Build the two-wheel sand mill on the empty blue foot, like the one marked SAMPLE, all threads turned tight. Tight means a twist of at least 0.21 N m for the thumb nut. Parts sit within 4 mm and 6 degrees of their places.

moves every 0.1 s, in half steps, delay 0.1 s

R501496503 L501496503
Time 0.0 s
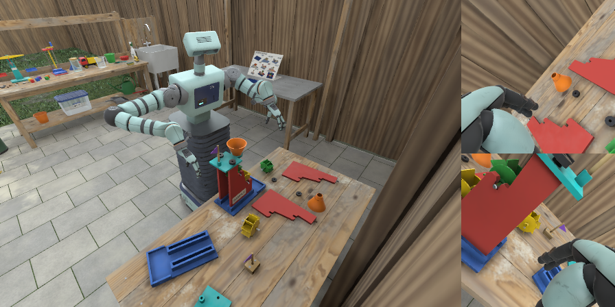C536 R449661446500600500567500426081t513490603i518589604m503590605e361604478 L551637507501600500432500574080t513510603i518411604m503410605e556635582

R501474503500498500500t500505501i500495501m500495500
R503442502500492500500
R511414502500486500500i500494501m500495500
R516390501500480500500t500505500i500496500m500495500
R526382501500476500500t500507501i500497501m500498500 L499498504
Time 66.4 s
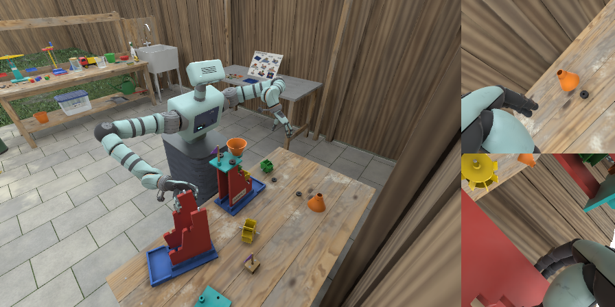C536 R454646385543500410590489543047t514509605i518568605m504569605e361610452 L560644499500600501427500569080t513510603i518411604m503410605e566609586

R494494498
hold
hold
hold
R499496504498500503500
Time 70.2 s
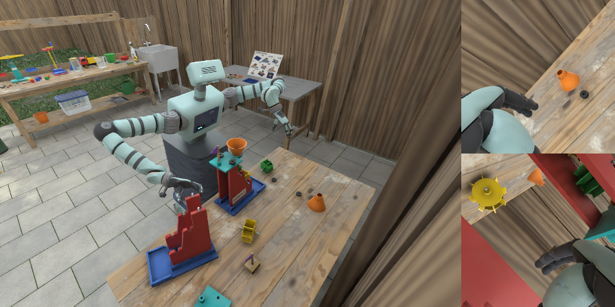C536 R453653399543500410590501543070t513498605i518580606m504581605e358610454 L560644499500600500427500569080t513510603i518411604m503410605e566609586

R491498520
hold
hold
hold
hold
R499496502
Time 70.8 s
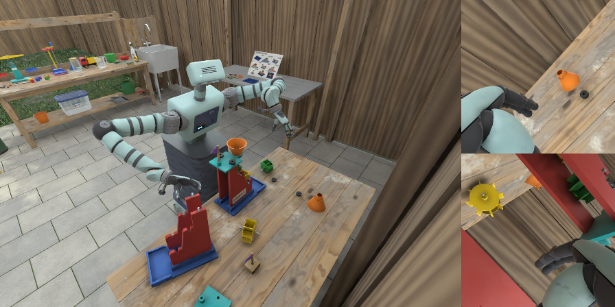C536 R453653400543500410590501543070t513498605i518580606m504581605e357610455 L560644499500600500427500569080t513510603i518411604m503410605e566609586

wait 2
R499464502t500503500i500498500m500497500
R499428502t500505500i500496500m500495500
R498400503
R499382504498500499500t500504500m500499500e476500535
R499376504t500514500i499491500m500495500e483496527
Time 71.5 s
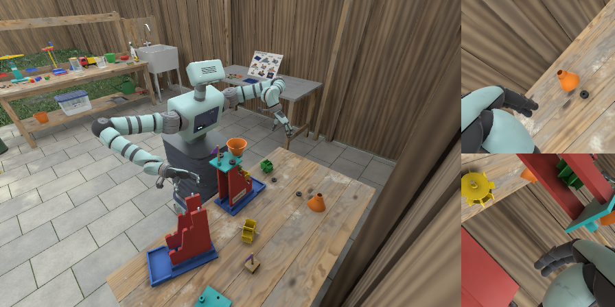C536 R452634400542500409591501542061t513503605i518577606m504576605e351609464 L560644499500600500427500569080t513510603i518411604m503410605e566609586

R501380503t500503500i500499500m500499500e494482520
R501402503t500498500
R499426504
R498456503
R499484502
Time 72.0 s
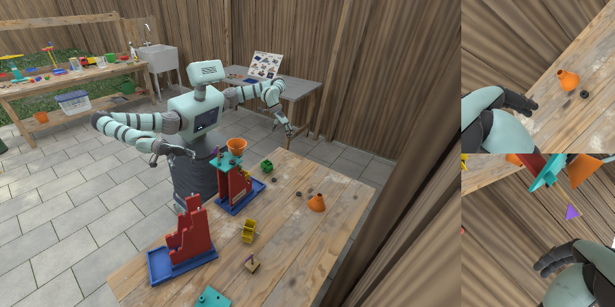C536 R452612400542500409591501542058t513505605i518575606m504575605e350604468 L560644499500600501427500569080t513510603i518411604m503410605e566609586

hold
hold
hold
R499496504
R498490503e504488498 L498490503
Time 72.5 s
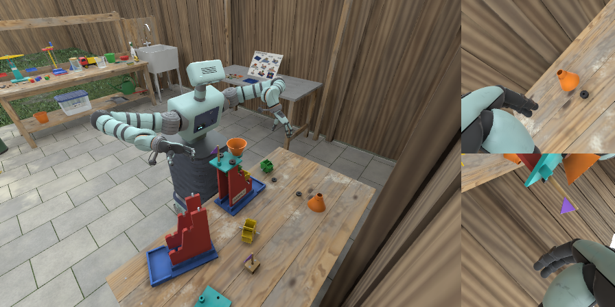C536 R453611400543499409591501543059t513504605i518575606m504575605e350604468 L560644499500600501427500569080t513510603i518411604m503410605e566609586

R495474504e505458503 L497476505498500499500e494480501
R494458505498500499500e509418508 L497458505e489462505
R494446508e516396509 L497446505e485450504
R495442507e520398506 L498442506e484448501
R499450502e517416500 L499450504e487454501
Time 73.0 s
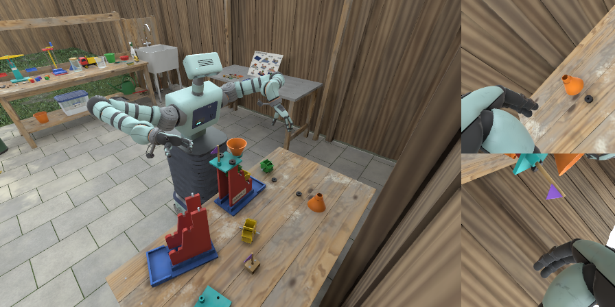C536 R452599401543498410590501543059t513504605i518575606m504575605e352583472 L559632500501600500427501569080t513510603i518411604m503410605e563598588

R501458498e513430495 L502458501e487458501
R501464498e510438492 L501464498e487460501
R500462500e510440492 L500462500e488460499
R502464501e512442494 L502464501e490462500
R502474501502500501500e512450489 L502474501500500500500e491470499
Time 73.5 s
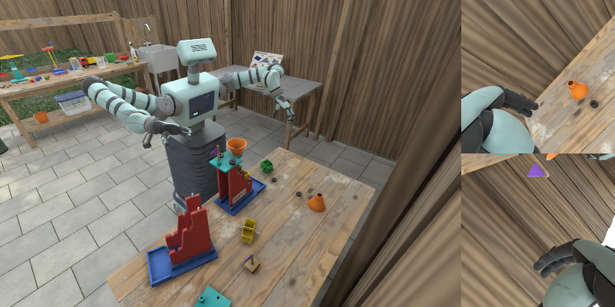C536 R452588400543498410590501543059t513504605i518575606m504575605e355565471 L560621499501600500428500569080t513510603i518411604m503410605e560586589

R503490499e514464490 L502492501e495486497
hold
hold
L500496500500500500500
hold
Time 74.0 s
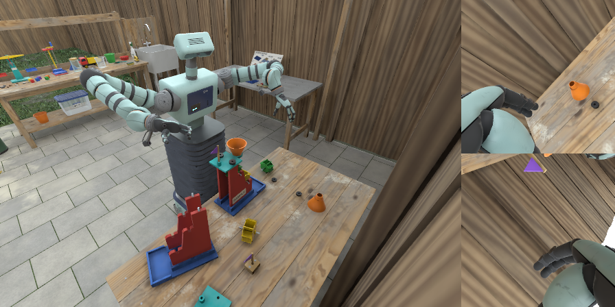C536 R453588400543499410590501543059t513504605i518575606m504575605e357560470 L560622499500600501427500569080t513510603i518411604m503410605e559584588

R497494505
B497504506
B492512518
B485521532
B478529546
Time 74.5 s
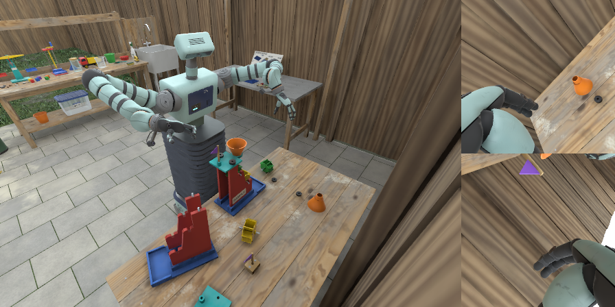C536 R462589405547500412588500547059t513504605i518575606m504575605e363560473 L564622510501600501424500565080t513510603i518411604m503410605e559584602

B473535557
B469540565
B466543570
B466544571
B467543569
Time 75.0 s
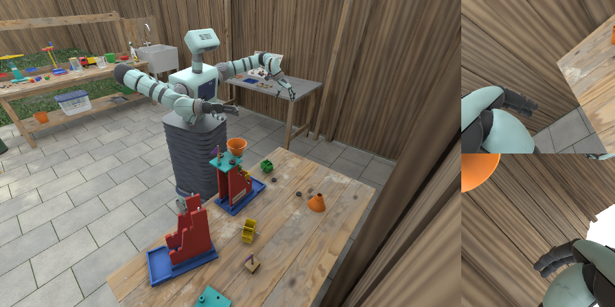C536 R502588448568499426574501568059t513504605i518575606m504575605e389560487 L575621575500600501410500544080t513510603i518411604m503410605e547584659

B469540564
B473534556
B479528545
B486520532
B492511517
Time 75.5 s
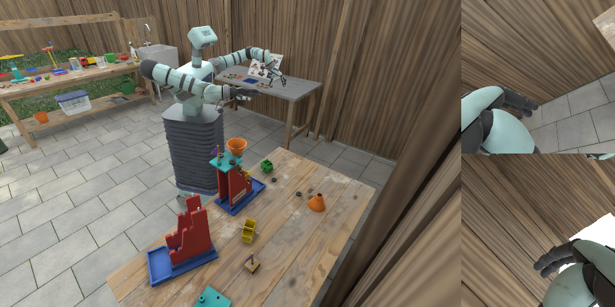C536 R525587488581499441559501581059t513504605i518575606m504575605e407560502 L571621627500600500403500525080t513510603i518411604m503410605e528584702

hold
L498496492
R496498495500500500500
hold
hold
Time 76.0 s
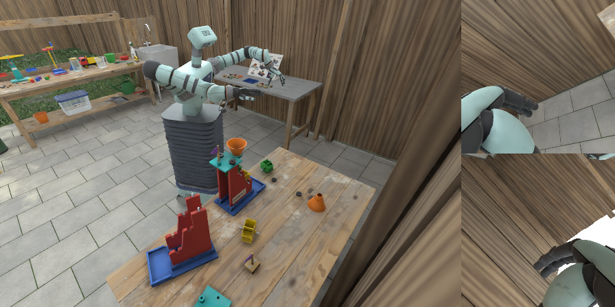C536 R525588487581499442558501581059t513504605i518575606m504575605e408560503 L571621625500600501403500525080t513510603i518411604m503410605e527584704

hold
R498496503
hold
hold
hold
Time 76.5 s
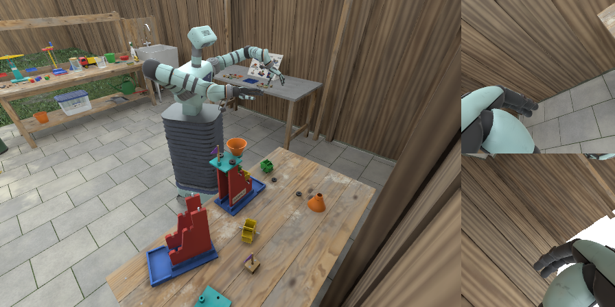C536 R525588487581499441559501581059t513504605i518575606m504575605e407560503 L571621626500600501403500525080t513510603i518411604m503410605e527584704

R490500510502504489500
R485506514506510480500
R495512489510518468500
R506514463512524457500
R501514450513528453500
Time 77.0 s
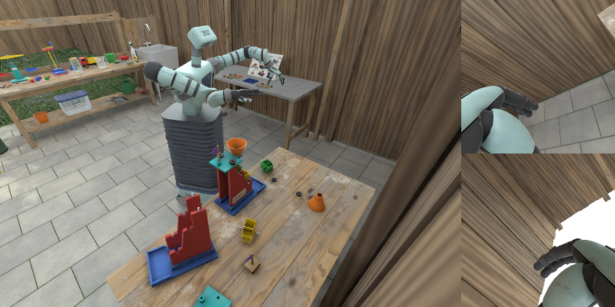C536 R524590484572486432566481573059t513504605i518575606m504575605e411566498 L571621626500600501403500525080t513510603i518411604m503410605e527584704

R489512446514528451500
R476506454514526451500
R465502463514526451500
R459500467514528451500
R458500469514528451500
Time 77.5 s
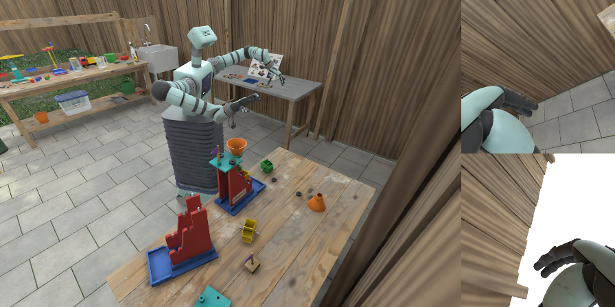C536 R517593471541471414564442550059t513504605i518576606m504575605e417583489 L571621626500600501403500525080t513510603i518411604m503410605e527584704

R457498470512528450500
R456496472512528450500
R454496475512528450500
R453496477512528450500
R453496480512526450500
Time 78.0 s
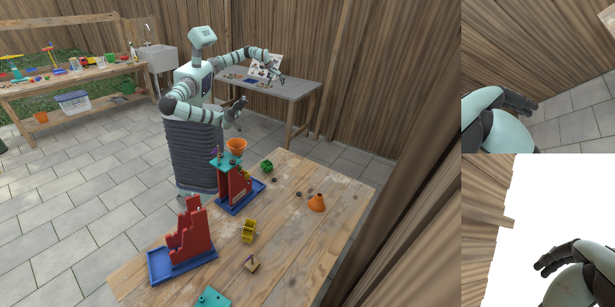C536 R502594461500474403536410524059t513504605i518576606m504575605e423599485 L571621626500600501403500525080t513510603i518411604m503410605e527584704

R455498481514526449500e521586498
R455502481514526449500e515620506
R452508481514528451500e518642520
R451514483514528451500e531646536
R451518486512528450500e547638552
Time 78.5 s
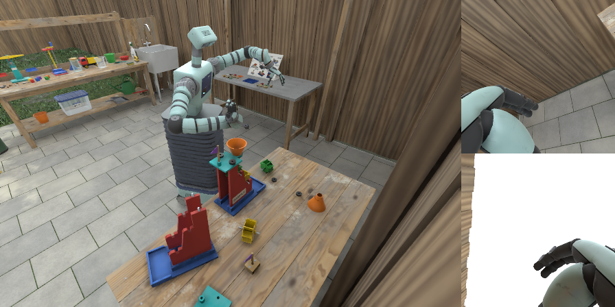C536 R490597456471494404499400506059t513504605i518576606m504575605e428630489 L571621626500600501403500525080t513510603i518411604m503410605e527584704

R455524491511528452500e561622564
R459528493511528452500e574604573
R462530496511528452500e586586579
R464532499511528452500e592564581
R466534501511528452500e596542583
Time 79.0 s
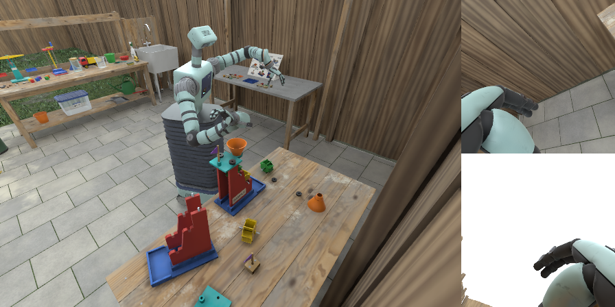C536 R478608454451525416455411499059t513504605i518576606m504575605e448656508 L571621626500600501403500525080t513510603i518411604m503410605e527584704

R467536502511528452500e596520579
R469538503514528451500e593502569
R471540504514528451500e583488555
R472540505513528453500e576476548
R472542505514528451500e569468540
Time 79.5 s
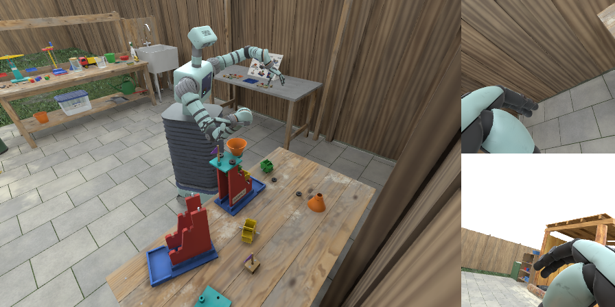C536 R471622455451558435421439505059t513504605i518576606m504575605e470657525 L571621626500600501403500525080t513510603i518411604m503410605e527584704

R473542508512528450500e565462533
R473542508513528453500e558460525
R472542505514526451500e546458515
R472544505514526451500e542454510
R471546507514526451500e537454503
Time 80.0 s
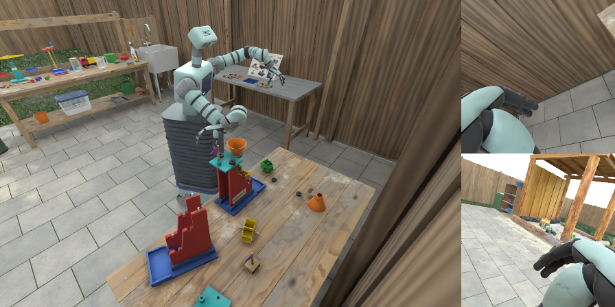C536 R464636457470584455405479523059t513504605i518576606m504575605e484646531 L571621626500600501403500525080t513510603i518411604m503410605e527584704

R471546507513526456500e532456500
R473544508509518470500
R477542509504508483500
R484526506
R493506503501502498500
